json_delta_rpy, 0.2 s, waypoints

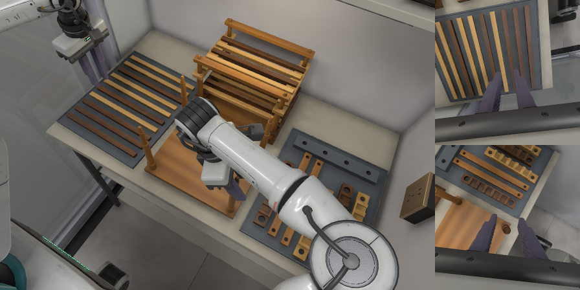R 457 -166 197, 14 -35 -92, -93 -37 0, 45. L 540 340 189, 0 0 -100, -100 4 0, 25. Base. Camera 178 -236 846, 46 23 -86, 51 -86 4

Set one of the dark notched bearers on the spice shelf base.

{"right": {"position": {"x": -3.0, "y": 5.2, "z": 0.0}, "rotation": {"roll": -0.6, "pitch": 0.0, "yaw": -0.1}}, "left": {"position": {"x": 0.3, "y": 0.2, "z": -1.1}, "rotation": {"roll": -0.1, "pitch": 0.1, "yaw": -0.5}}, "base": {"forward": 0.3, "left": 0.1, "turn_left": 0.0}}
